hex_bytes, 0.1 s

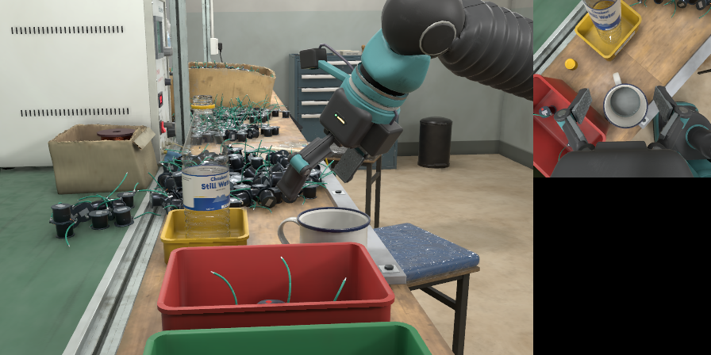R 56 182 684, -42 82 39, 68 1 73, 96. Camera 1060, 0 24 97, 100 1 0

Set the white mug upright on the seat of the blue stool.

77A80C7D37BA76187900C
